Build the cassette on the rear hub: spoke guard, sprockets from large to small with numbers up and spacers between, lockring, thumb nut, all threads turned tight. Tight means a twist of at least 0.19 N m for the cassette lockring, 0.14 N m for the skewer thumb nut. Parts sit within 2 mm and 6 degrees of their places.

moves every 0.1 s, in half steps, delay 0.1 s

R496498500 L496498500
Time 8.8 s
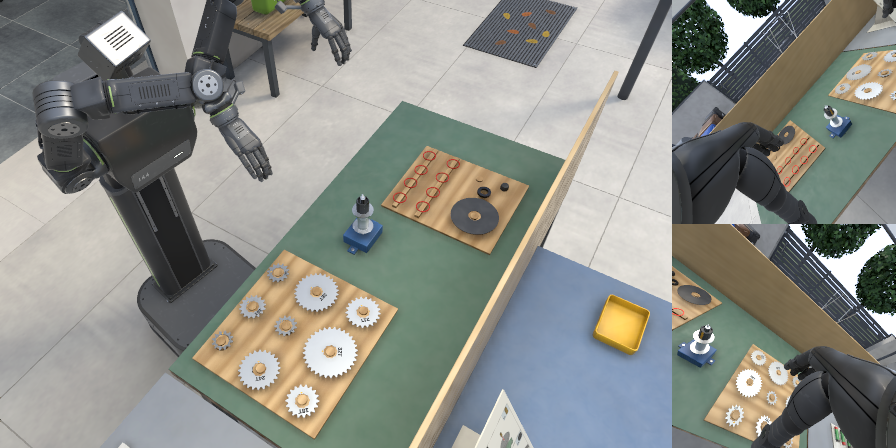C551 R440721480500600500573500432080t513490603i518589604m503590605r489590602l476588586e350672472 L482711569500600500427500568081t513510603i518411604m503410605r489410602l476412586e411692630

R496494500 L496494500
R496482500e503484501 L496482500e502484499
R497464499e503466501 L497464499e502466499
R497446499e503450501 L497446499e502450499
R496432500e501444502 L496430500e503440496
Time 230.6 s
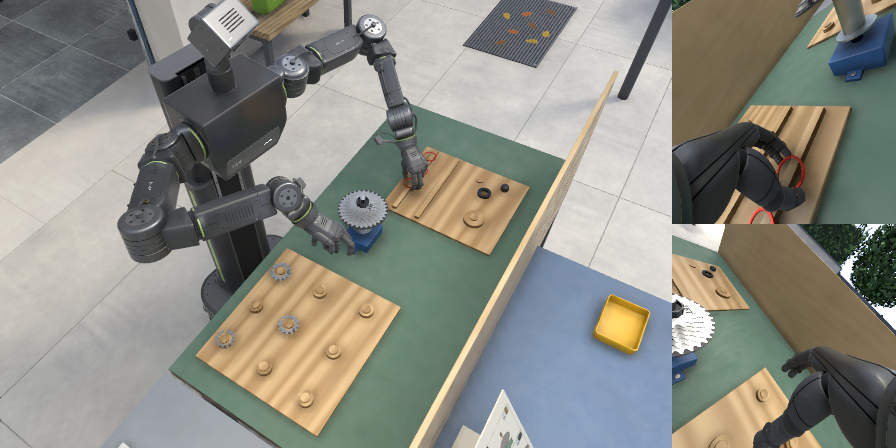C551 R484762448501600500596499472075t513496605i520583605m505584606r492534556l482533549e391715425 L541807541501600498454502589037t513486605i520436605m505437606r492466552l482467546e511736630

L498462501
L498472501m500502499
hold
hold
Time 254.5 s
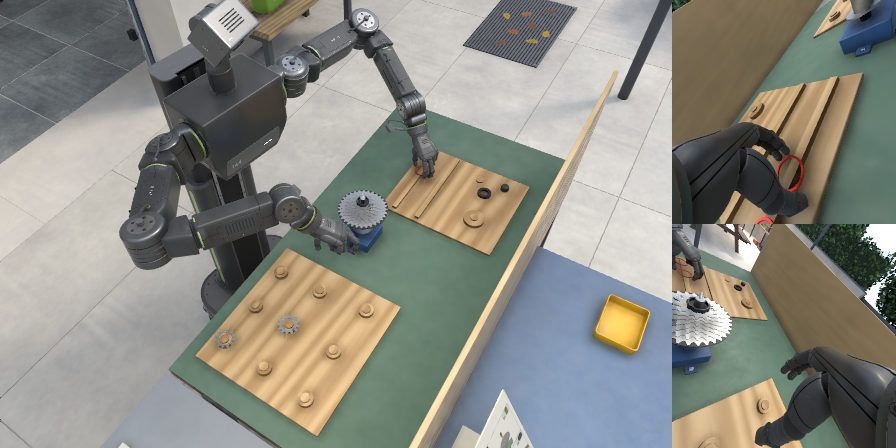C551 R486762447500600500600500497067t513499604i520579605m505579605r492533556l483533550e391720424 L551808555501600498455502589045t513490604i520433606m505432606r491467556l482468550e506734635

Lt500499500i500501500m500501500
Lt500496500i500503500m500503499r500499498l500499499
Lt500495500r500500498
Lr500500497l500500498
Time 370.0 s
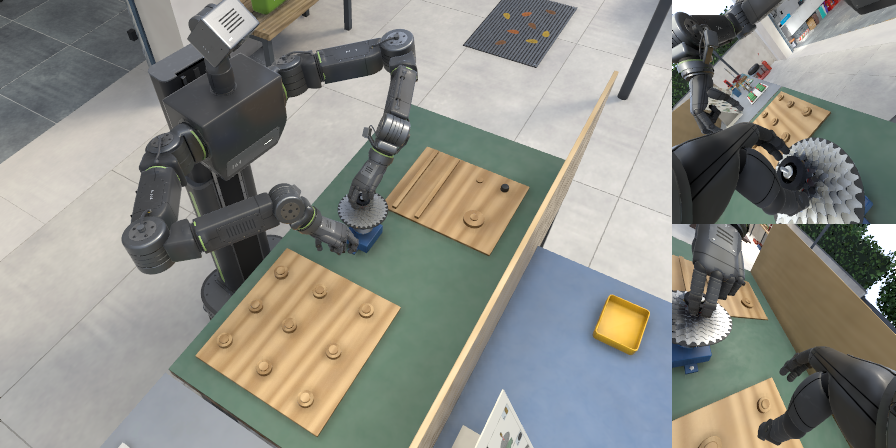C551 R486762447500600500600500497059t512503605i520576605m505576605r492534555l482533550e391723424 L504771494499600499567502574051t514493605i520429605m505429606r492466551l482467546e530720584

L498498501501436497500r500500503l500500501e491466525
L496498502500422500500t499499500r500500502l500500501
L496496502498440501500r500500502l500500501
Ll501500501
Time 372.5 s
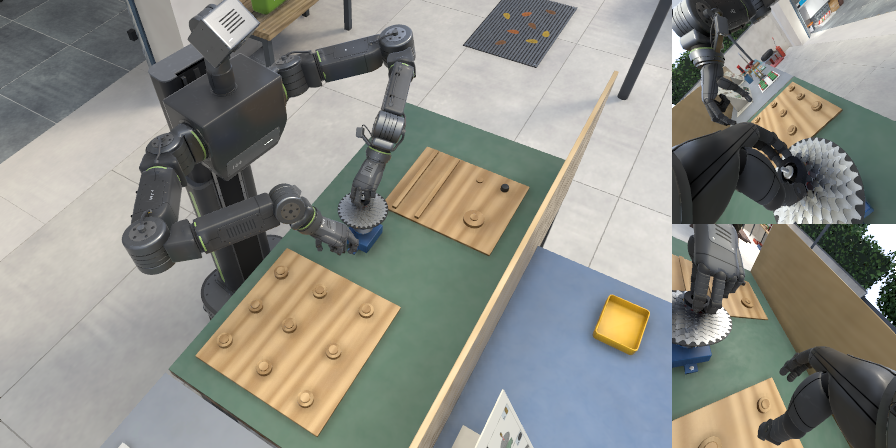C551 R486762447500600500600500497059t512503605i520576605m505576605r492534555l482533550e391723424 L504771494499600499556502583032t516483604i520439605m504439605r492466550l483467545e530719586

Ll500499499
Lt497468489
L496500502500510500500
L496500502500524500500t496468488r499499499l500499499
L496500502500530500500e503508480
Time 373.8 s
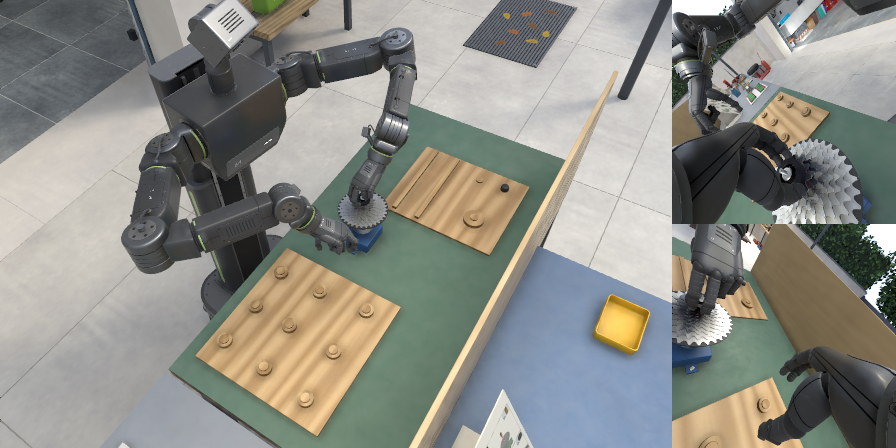C551 R486761447500600500600500497059t512503605i520576605m505576605r492534555l482533550e391723424 L503771495499600499568501574031t515483605i520440605m505439606r491464547l482465543e530720583

L502500499500530500500
L502500499500524500500
hold
Lt492468488
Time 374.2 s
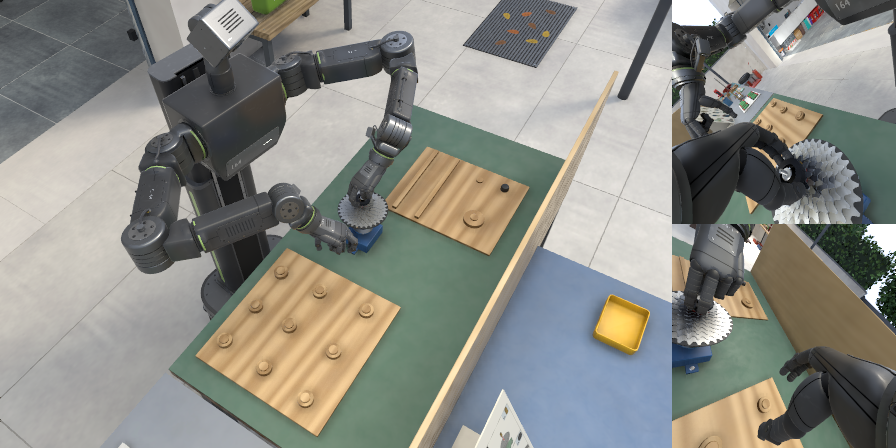C551 R486761447500600500600500497059t512503605i520576605m505576605r492534555l482533550e391723424 L503771495499600499576502565031t516483605i520440605m505439606r491464547l482465543e530721581

hold
Lt490468488i499514496
hold
L502498499500510500500
L502498499500524500500
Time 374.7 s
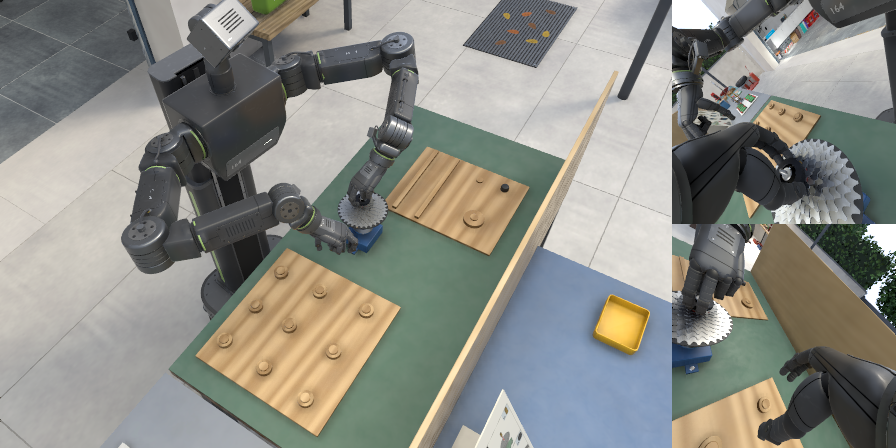C551 R486761447500600500600500497059t512503605i520576605m505576605r492534555l482533550e391723424 L503771495498600499578502562031t516483605i521441605m505438606r491464547l482465543e530721581

L502498499500530500500
L502500499499526498500t489468487
hold
hold
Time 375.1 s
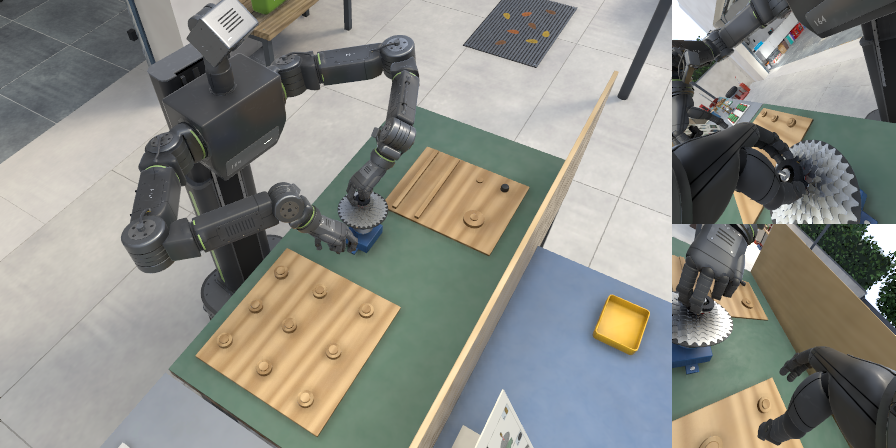C551 R486761448500600500600500497059t512503605i520576605m505576605r492534555l482533550e391723424 L503771496498600500585502553029t516482604i521442605m506438606r491464547l482465543e531723579

Lt489470488i498511497m499519493
hold
hold
Lt493484496i499505499m500510497
Lt501500500i500499500m501500500
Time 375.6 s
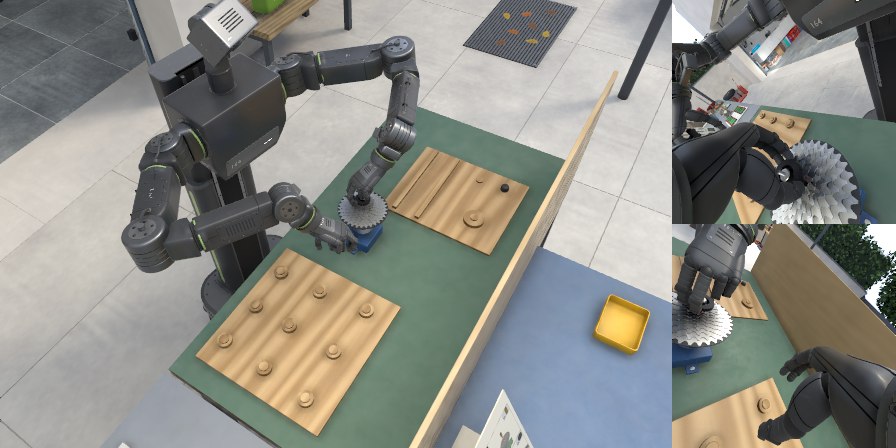C551 R486761448500600500600500497059t512503605i520576605m505576605r492534555l482533550e391723424 L503771496498600500586502552029t516482604i521442605m505438606r491464547l482465543e531723578

L503500494500500500500t500501500m500499500
Lt498501500i500499500m500499500
Lt497501500i500499500m500498500
Lt497502500i499499500m500497500
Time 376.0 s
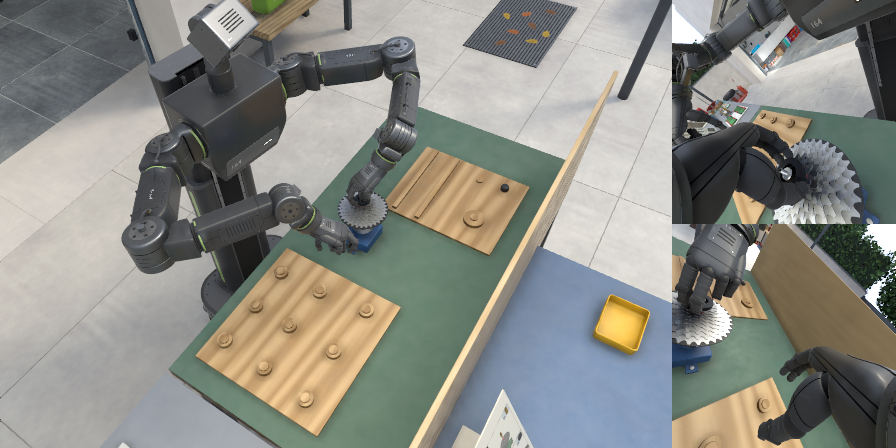C551 R486762447500600500600500497059t512503605i520576605m505576605r492534555l482533550e391723424 L503771495498600500586502552034t519484605i522439605m506436606r491464547l482465543e531723578

Lt496508500i499492500m500491500r500501503l500500502
Lt495510499i499489499m499489499l500501503
Lt496506500i498491500r500502505l500501505
L496498502t498501500i499497500m500500499r500501503l500501504
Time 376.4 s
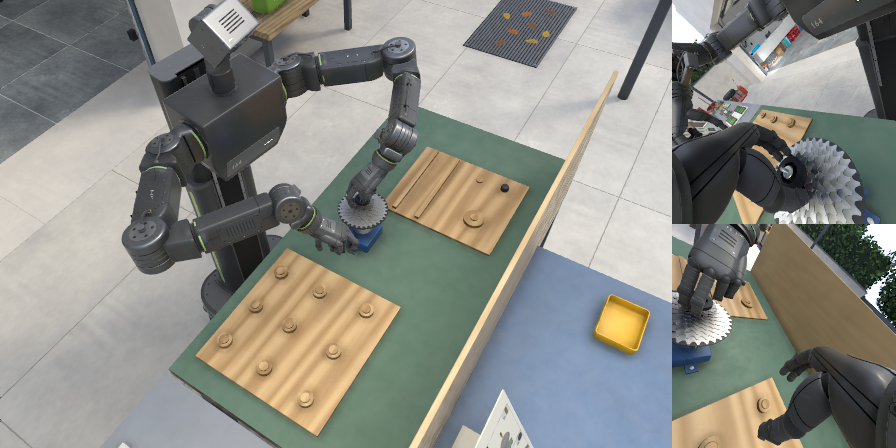C551 R486762447500600500600500497059t512503605i520576605m505576605r492534555l482533550e391723424 L504771494498600500586502552052t514493604i521430605m505427605r492465550l482466545e531723578

L496490502i499501500m500503500l500500502
L498480501m500504500r500500502l500500501
L498464501i500501500l500500501e497480499
L498446501r500500502
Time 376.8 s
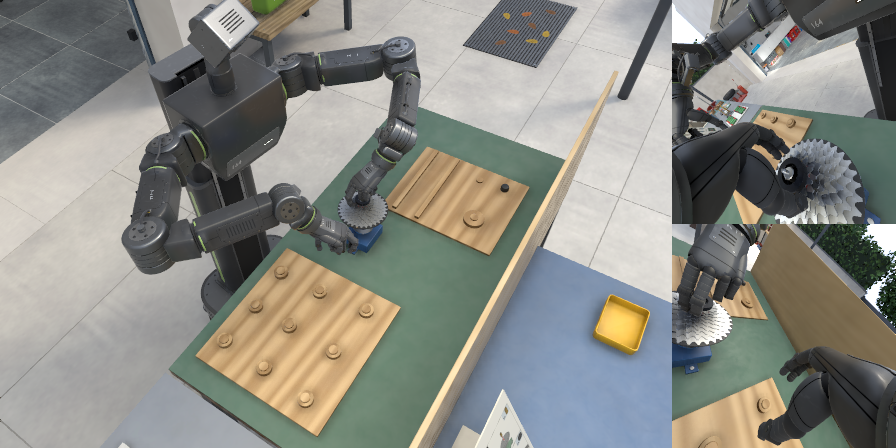C551 R486761447500600500600500497059t512503605i520576605m505576605r492534555l482533550e391723424 L503769494498600499586502552051t513492604i520429605m505429605r492466553l481467548e531722578

L496440502r500500502l501500501
L496444502
L505458504500498500500
L515476508500492500500l500501501
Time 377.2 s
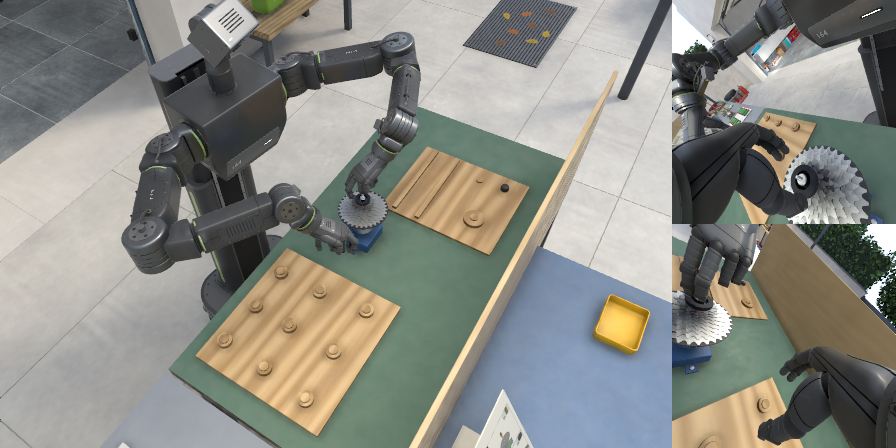C551 R486762447500600500600500497059t512503605i520576605m505576605r492534555l482533550e391723424 L503761495499600499586502552050t513492604i520429605m505429605r492466555l482467549e530718578

L533494514500484500500
L552504522500474500500
L571510530500464500500e498508551
L585512536500458500500e495508559
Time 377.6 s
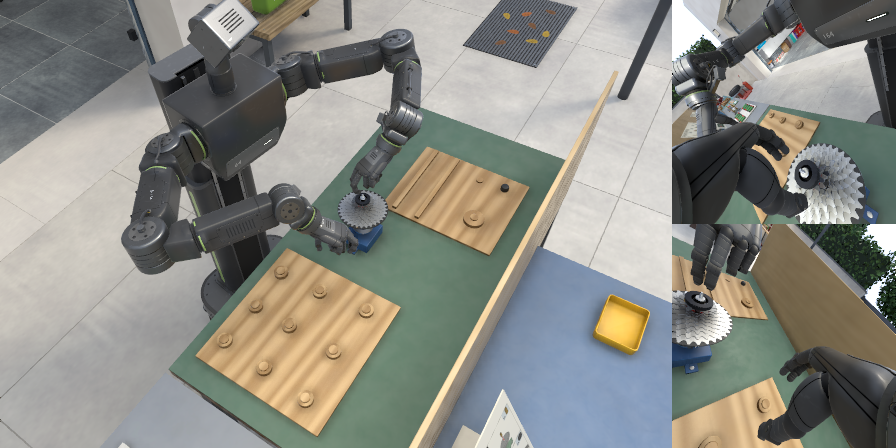C551 R486762447500600500600500497059t512503605i520576605m505576605r492534555l482533550e391723424 L509759496498600499580502560050t513492604i520429605m505429605r492466555l482468550e530719584

L595514538499452498500e494508560
L599514540499450498500e493512558
L601516541499450498500e492510552
L601516541500450500500
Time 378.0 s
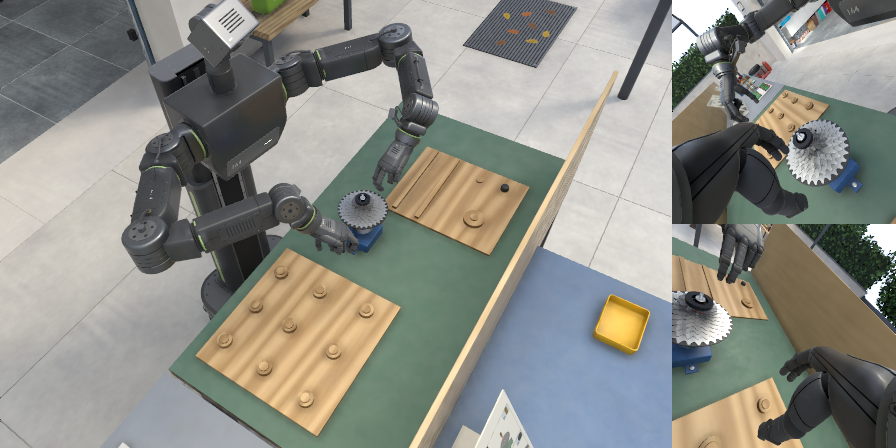C551 R486761447500600500600500497059t512503605i520576605m505576605r492534555l482533550e391723424 L524762502499600498562502578050t513492604i520429605m505429605r492466555l482468550e529720593

L601516541500450500500
L601516541499450498500
L601516541499450498500
L601516541499448498500
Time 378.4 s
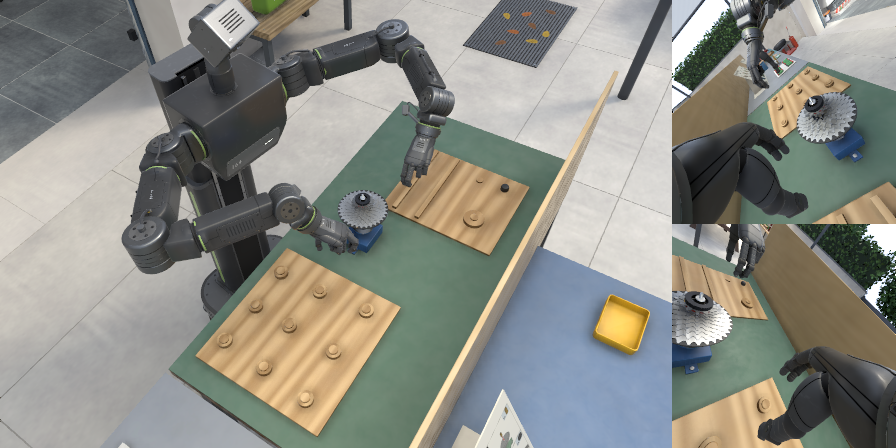C551 R486762447500600500600500497059t512503605i520576605m505576605r492534555l482533550e391723424 L543765509499600498536503593050t513492604i520429605m505429605r492466555l482468550e527722600

L601514541501450497500
L601514541501450497500e496502514
L601514541502450499500
L600514539499448498500
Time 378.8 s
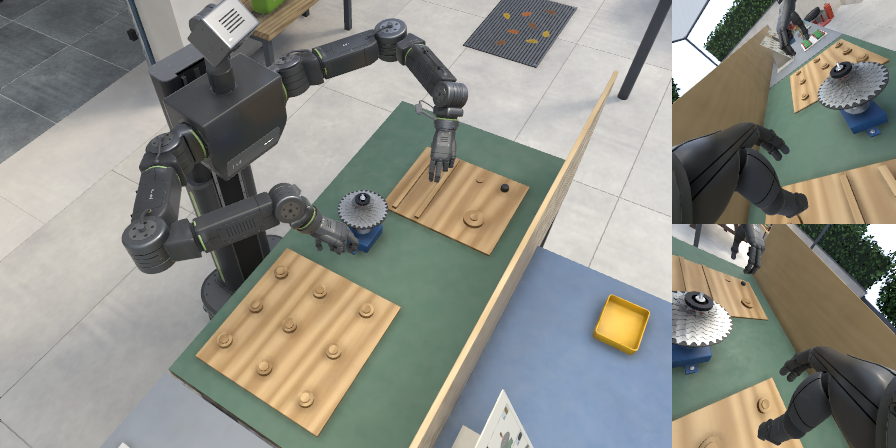C551 R486761447500600500600500497059t512503605i520576605m505576605r492534555l482533550e391723424 L557767515500600498512502599050t513492604i520429605m505429605r492466555l482468550e526724604

L600514539499448498500
L600516539499448498500
L600516539501450497500
L600514539501450497500
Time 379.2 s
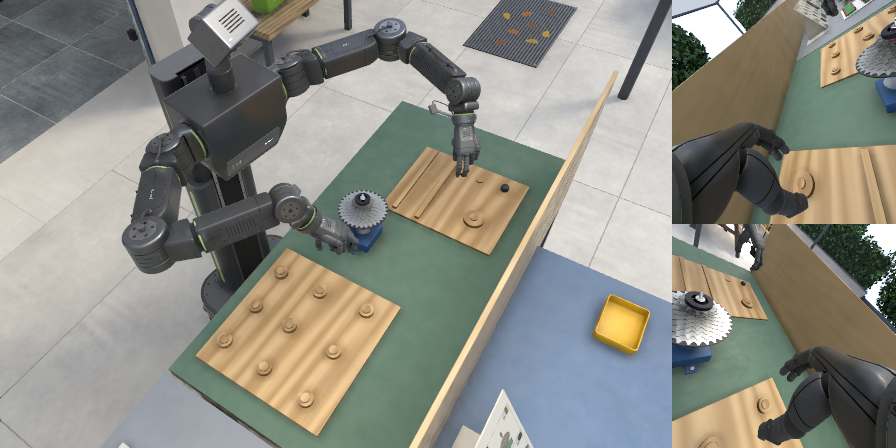C551 R486761447500600500600500497059t512503605i520576605m505576605r492534555l482533550e391723424 L574770521500600498484502599050t513492604i520429605m505429605r492466555l482468550e526725604

L600514539501450497500e509496475
L600514539499450498500
L600514539499448498500
L600514539501448497500
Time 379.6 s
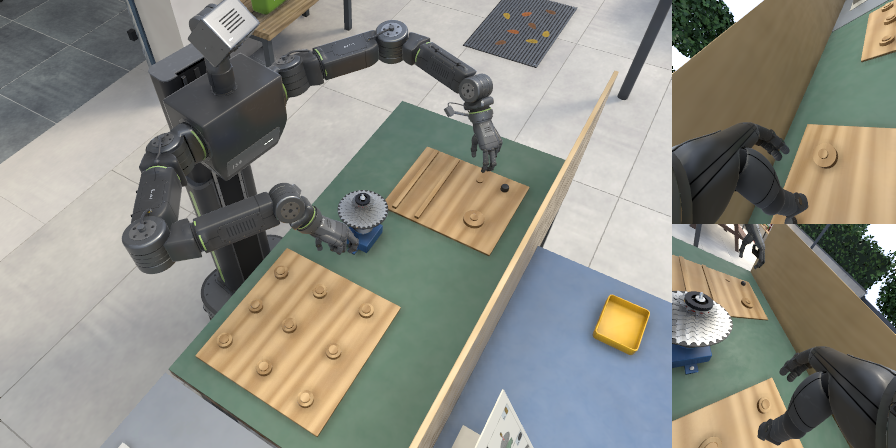C551 R486761447500600500600500497059t512503605i520576605m505576605r492534555l482533550e391723424 L592773528500600498455502589050t513492604i520429605m505429605r492466555l482468550e527725600

L597518537501448497500
L590522533501450497500
L576544527501456497500
L559574521501470497500
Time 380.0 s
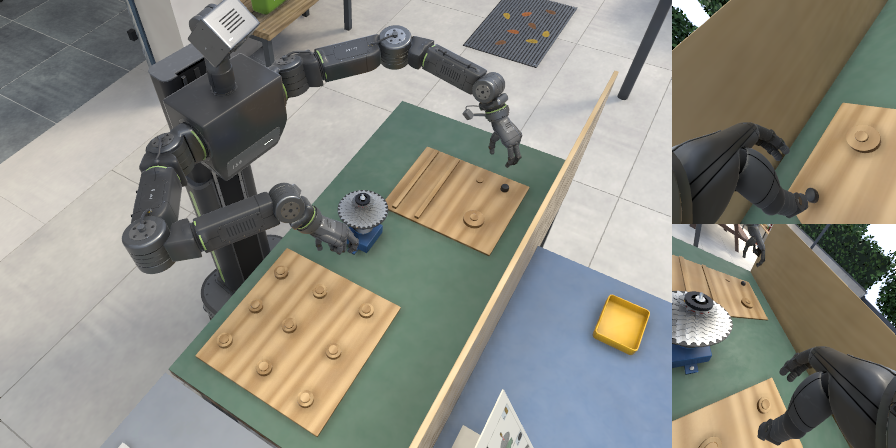C551 R486761447500600500600500497059t512503605i520576605m505576605r492534555l482533550e391723424 L606776534501600498435502576050t513492604i520429605m505429605r492466555l482468550e529726593

L539600513501482497500
L522612507e508556455
L508606502e506552460
L500586500
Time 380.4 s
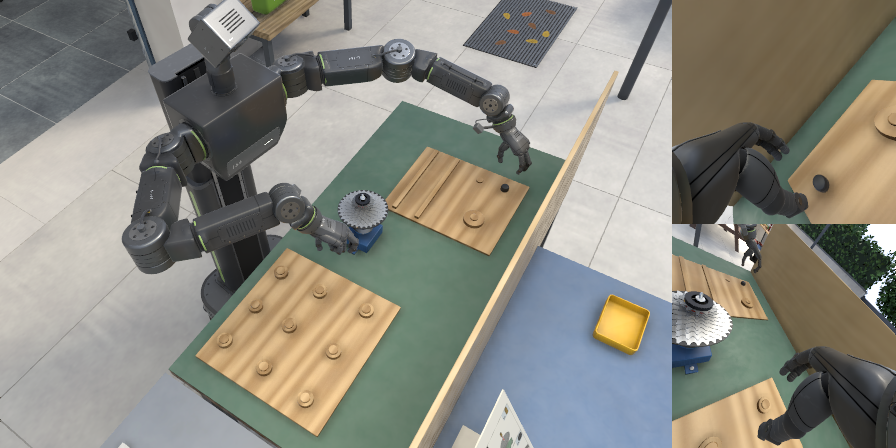C551 R486761447500600500600500497059t512503605i520576605m505576605r492534555l482533550e391723424 L612791536501600499427502568050t513492604i520429605m505429605r492466555l482468550e531734587

L496560500
hold
hold
hold
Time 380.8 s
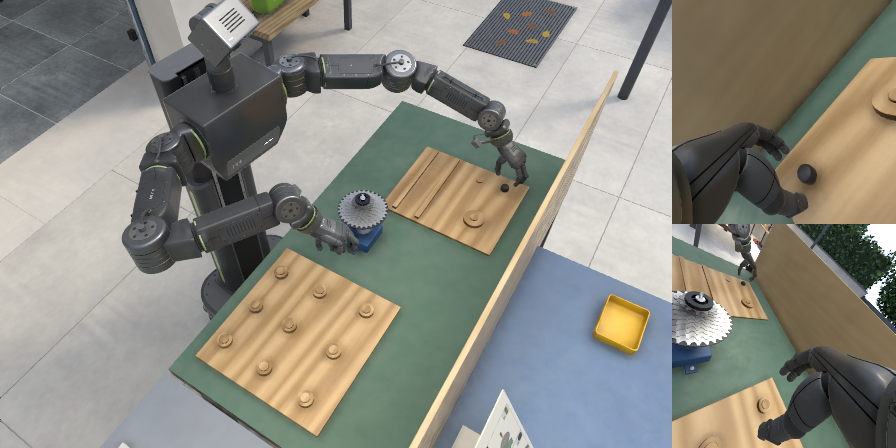C551 R486762447500600500600500497059t512503605i520576605m505576605r492534555l482533550e391723424 L613801536502600499427502568050t513492604i520429605m505429605r492466555l482468550e531738585

hold
hold
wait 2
L495496498
L494496497
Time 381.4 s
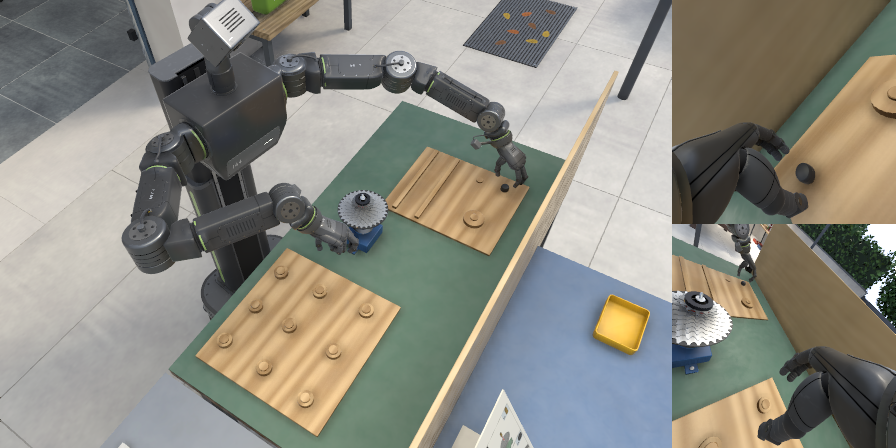C551 R486762447500600500600500497059t512503605i520576605m505576605r492534555l482533550e391723424 L613801536502600499427502568050t513492604i520429605m505429605r492466555l482468550e531738585

hold
hold
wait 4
L493506495
L491514491498502501500
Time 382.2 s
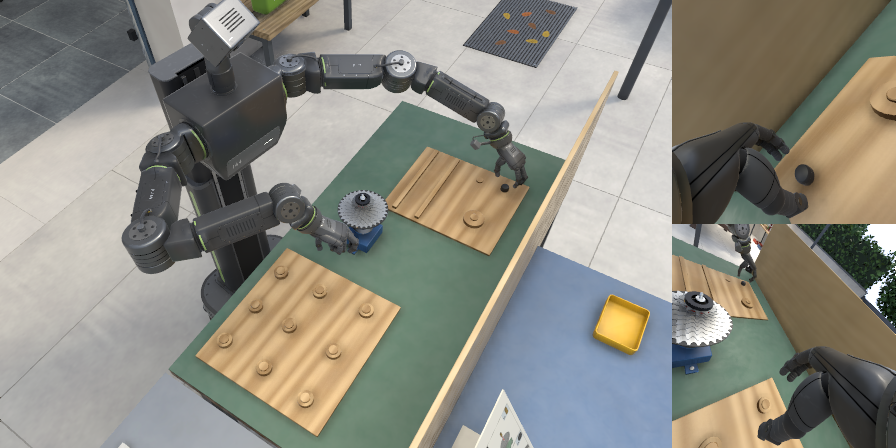C551 R486761447500600500600500497059t512503605i520576605m505576605r492534555l482533550e391723424 L612801536502600499427502568050t513492604i520429605m505429605r492466555l482468550e531738585

L490524490
L492528493
L494530497500500500500
L496528500
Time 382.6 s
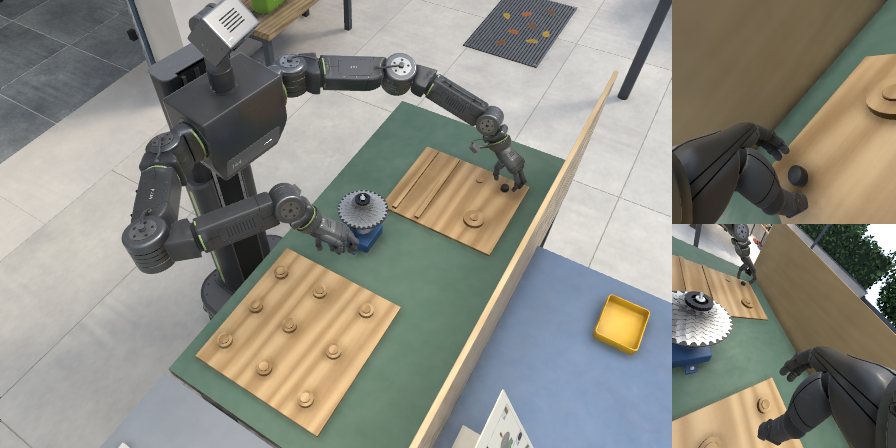C551 R486762447500600500600500497059t512503605i520576605m505576605r492534555l482533550e391723424 L612805534502600498427502569050t513492604i520429605m505429605r492466555l482468550e531741583

L498520501
hold
hold
L496498500
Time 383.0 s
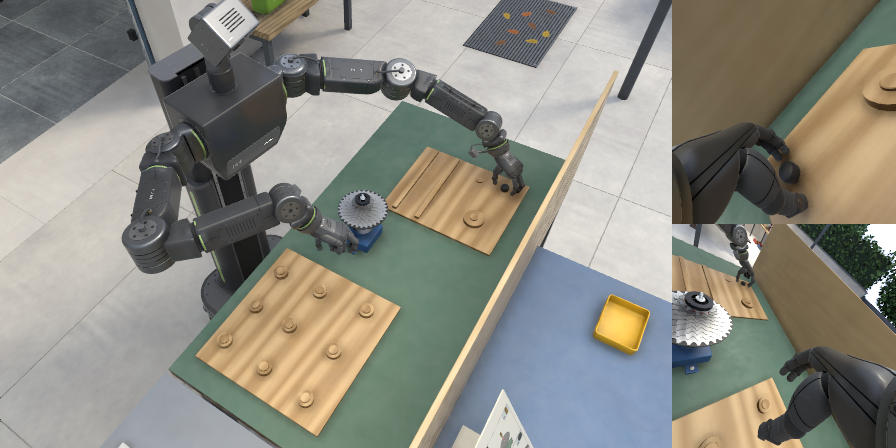C551 R486761447500600500600500497059t512503605i520576605m505576605r492534555l482533550e391723424 L612808534501600498427502569050t513492604i520429605m505429605r492466555l482468550e531743582

hold
hold
Lt500497500i500503500m500502500
Lt500495500i500506500m500505500
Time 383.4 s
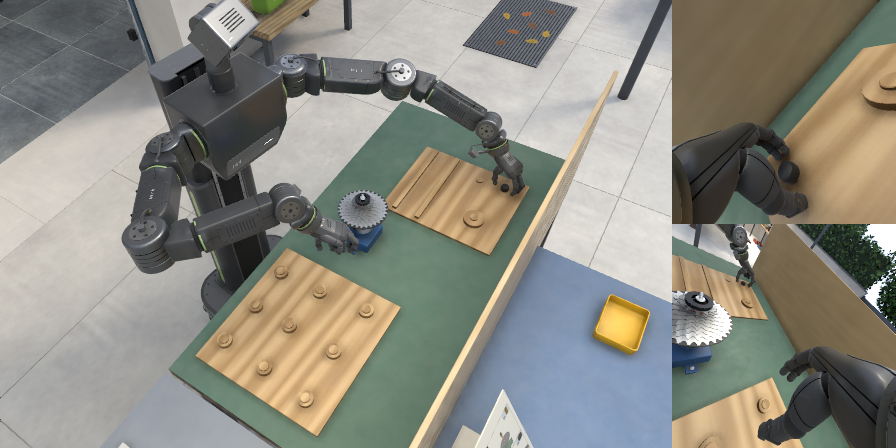C551 R486761447500600500600500497059t512503605i520576605m505576605r492534555l482533550e391723424 L612808534501600498427502569049t513492604i520430605m505430605r492466555l482468550e531743582

Lt500495500
Lt500495500i500505500m500505500
Lt500496500i500505500m500504500
Lt500496500i500505500m500504500
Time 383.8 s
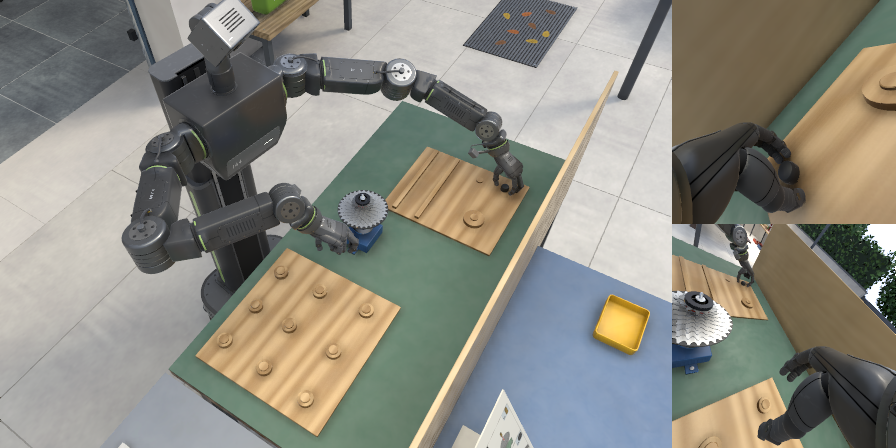C551 R486762447500600500600500497059t512503605i520576605m505576605r492534555l482533550e391723424 L612808534502600498427502569037t513486605i520437605m505436605r492466555l482468550e531743582

Lt500496500i500504500m500504500
Lt500496500i500504500m500504500
Lt500496500i500504500m500504500
Lt500496500i500504500m500504500
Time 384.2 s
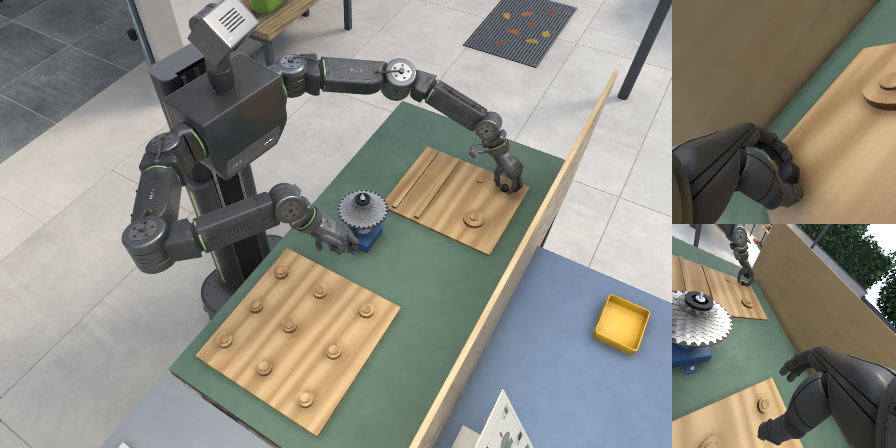C551 R486761447500600500600500497059t512503605i520576605m505576605r492534555l482533550e391723424 L612808534502600498427502569027t513481605i520443605m505441605r492466555l482468550e531743582

Lt500496500i500504500m500504500
Lt500495500i500504500m500504500
Lt500495500i500505500m500504500
Lt500500499i500499500m500502500
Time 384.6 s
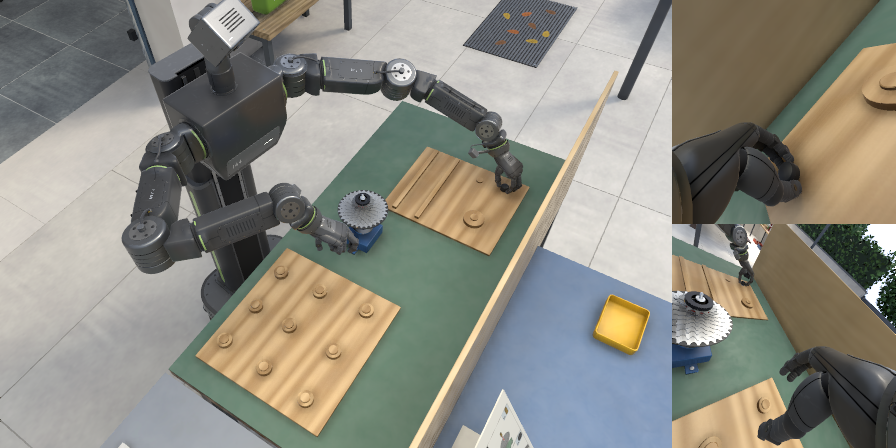C551 R486761447500600500600500497059t512503605i520576605m505576605r492534555l482533550e391723424 L612808534502600498427502569020t513478605i520446606m505445605r492466555l482468550e531743582

L496498500t501491498i499504499m500503499l500500499
Lt501482494i499508497m500506497r500500498l501500498
L496496500t502480494i499510497m500508497
L496486500t501485495i499508497m500506497r500500497l501499498
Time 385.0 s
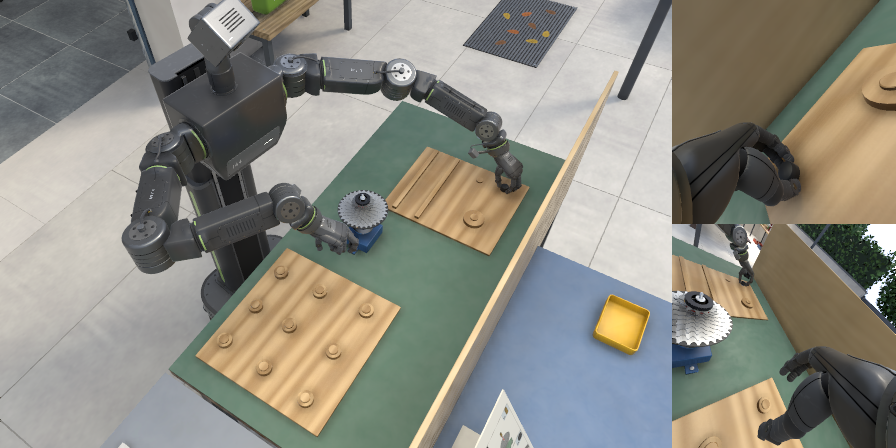C551 R486762447500600500600500497059t512503605i520576605m505576605r492534555l482533550e391723424 L612808534501600498427502569017t513476604i521446605m505446605r492466554l482468549e531743582

L496472500t502486496l501500498
L496464500r500500498
L496460500m500506498r500500498l500500498
L496470502
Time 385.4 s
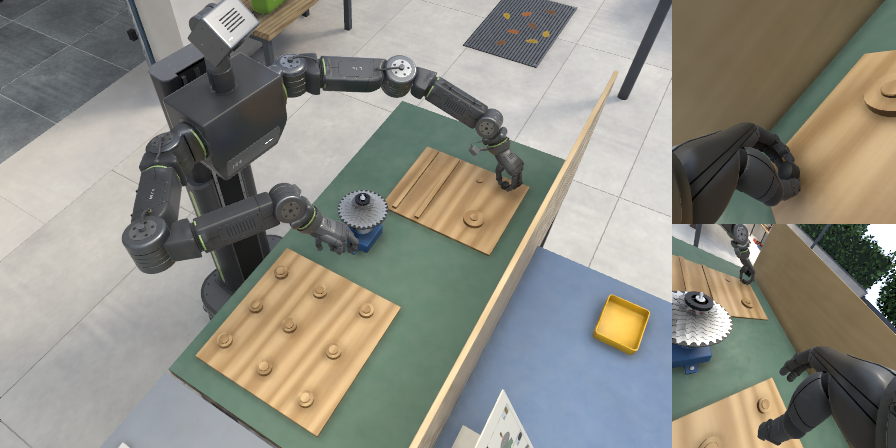C551 R486761447500600500600500497059t512503605i520576605m505576605r492534555l482533550e391723424 L612804534502600498427502569017t513476604i521446605m505446604r492466551l483467546e531740584

Li498508498r500500498l500500498
hold
Lr500499498l500499498
hold
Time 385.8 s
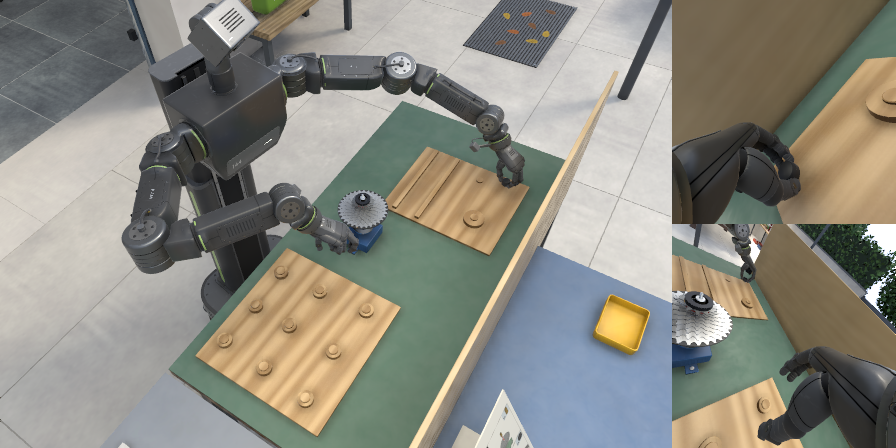C551 R486762447500600500600500497059t512503605i520576605m505576605r492534555l482533550e391723424 L612802534501600498427502569018t513476604i520446605m505446605r492466549l482467544e531739584

hold
L482490496
L467482488500502500500r500499499l500499499
Re503500501 L439468478e496452548
L415460473500504500500t502483495i499509497m500507497
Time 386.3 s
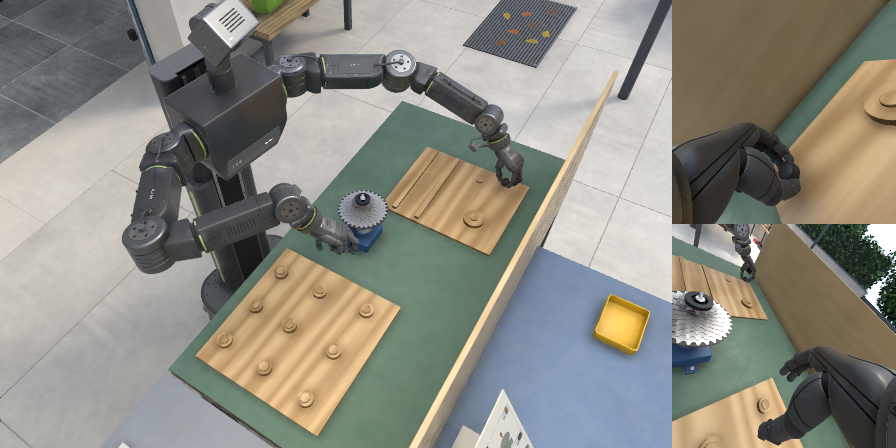C551 R486762447500600500600500497059t512503605i520576605m505576605r492534555l482533550e391723424 L609801533502600498428502569018t513476604i520446605m505446605r492465548l482466543e531736589

L393450464500506500500t502481494i499511497m499508497r499499499
L379442460500506500500t502479493i498512496m499509496e483456566
L370438456498508501500e482464560
L367436455e482468551
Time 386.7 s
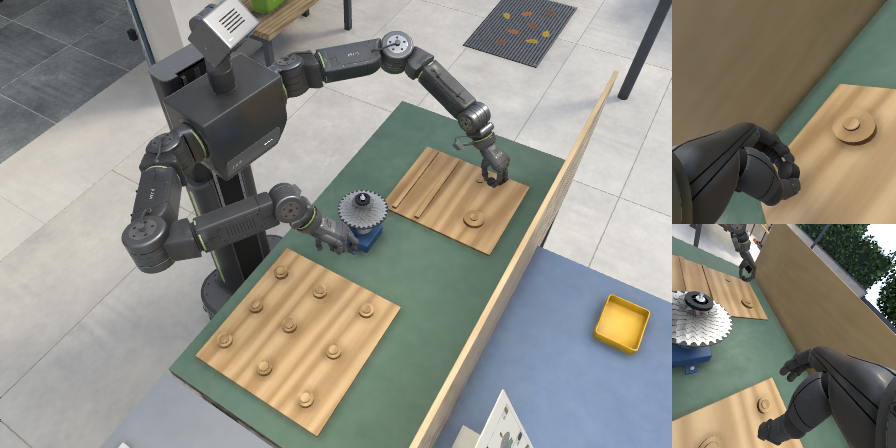C551 R486761447500600500600500497059t512503605i520576605m505576605r492534555l482533550e391723424 L593793528502600498429503571017t513476604i520446605m504446604r491464547l482465543e528727600

L366434454501508502500
L366434454501508502500
L366436454501508502500
L366436454
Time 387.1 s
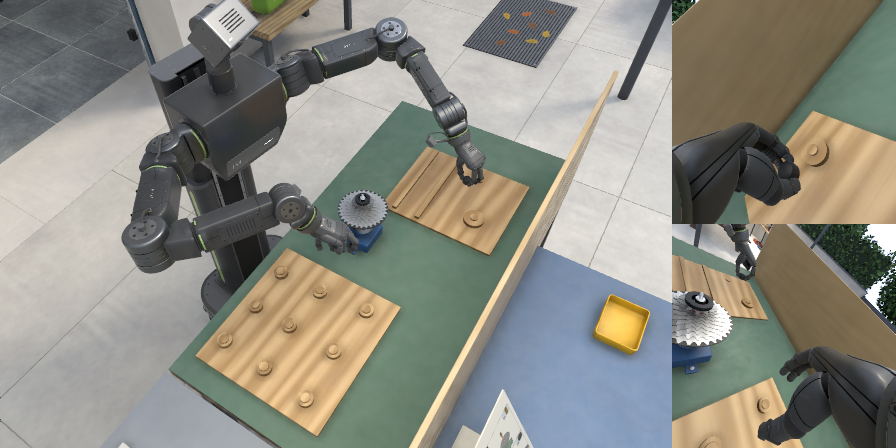C551 R486762447500600500600500497059t512503605i520576605m505576605r492534555l482533550e391723424 L573783520502600498432503574017t513476604i520446605m504447604r491464547l482465543e525723606

L367436455501506502500
L369434454501508502500
L369436454501508502500e501464481
L368436453500508500500e503458471
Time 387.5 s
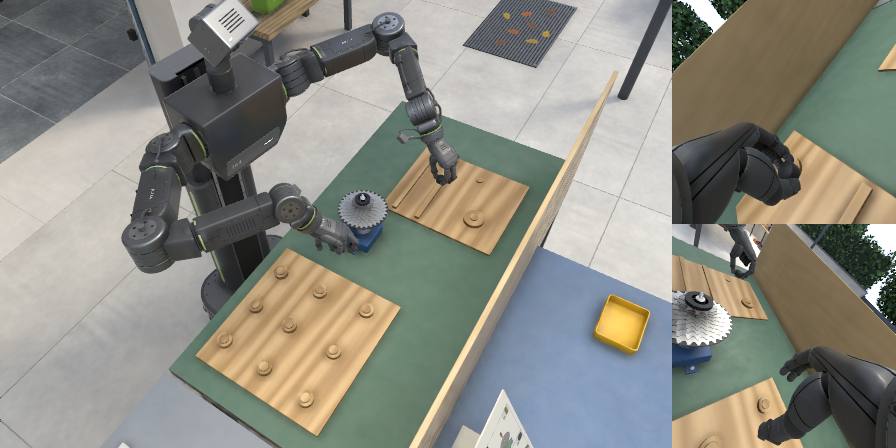C551 R486761447500600500600500497059t512503605i520576605m505576605r492534555l482533550e391723424 L553773513502600498435503576017t513476604i520446605m504447604r491464547l482465543e525719605

L366436454500508500500e503452460
L366436454501508502500e503450451
L367438455501508502500e502446444
L370442456e501444434
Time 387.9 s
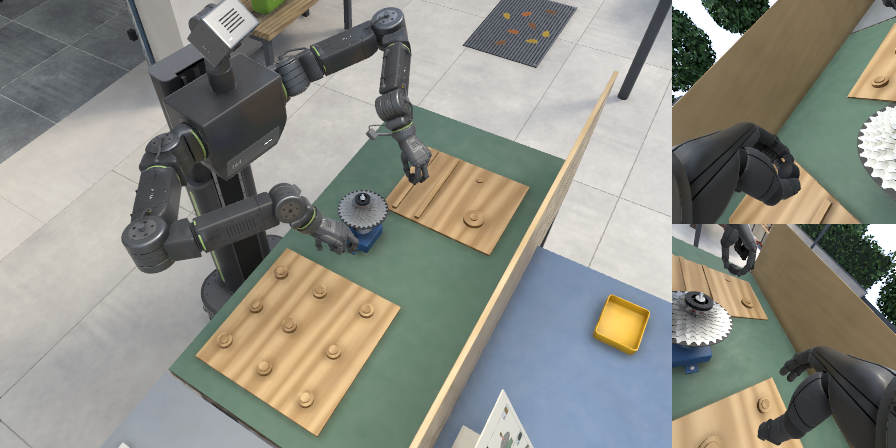C551 R486762447500600500600500497059t512503605i520576605m505576605r492534555l482533550e391723424 L532764505502600498438503578017t513476604i520446605m504447604r491464547l482465543e525712599

L375458458501506502500e496442425
L381476459e493440422
L394496464m501508498
L409510469
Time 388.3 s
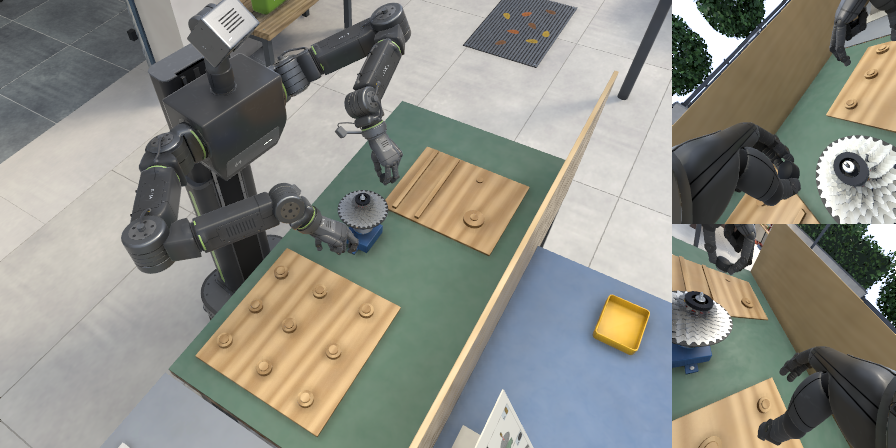C551 R486762447500600500600500497059t512503605i520576605m505576605r492534555l482533550e391723424 L513757498502600498440503580017t513476604i520446605m504447604r491464547l482465543e524703587

L437522479
L463530490
L482526496
Lt501486496i499509497m499505498
